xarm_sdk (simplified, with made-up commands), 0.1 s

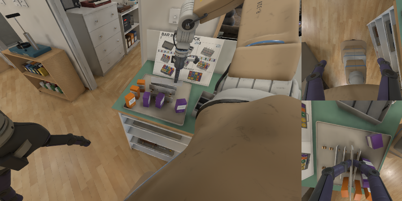R 304 -549 154, 1 0 -100, -46 89 0, 0, tips 0 -6 145, 0 6 146. L 283 25 265, 0 0 -100, 0 -100 0, 126, tips 0 75 146, 0 -74 147. Base. Head -50 48. Camera 75 -63 565, 43 -51 -75, -77 -64 0
right.set_servo_cartesian([303.6, -548.8, 154.3, -179.9, 0.4, -152.4])
right.set_gripper_position(0)
right.move_thumb(0.0, -6.0, 144.8)
right.move_index(0.0, 6.4, 146.2)
left.set_servo_cartesian([282.6, 24.6, 265.4, -179.9, 0.2, 0.0])
left.set_gripper_position(850)
left.move_thumb(0.0, 74.6, 146.0)
left.move_index(0.0, -74.0, 146.6)
base.move(0.0, 0.0, 0.0)
head.move(-50.0, 48.0)

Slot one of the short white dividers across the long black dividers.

right.set_servo_cartesian([241.7, -577.2, 161.1, -181.1, 0.3, -136.1])
right.move_thumb(0.0, 20.9, 126.5)
right.move_index(0.0, -35.5, 114.2)
left.set_servo_cartesian([282.4, 23.8, 265.5, -179.9, 0.1, 0.0])
base.move(-0.3, 0.1, 0.0)
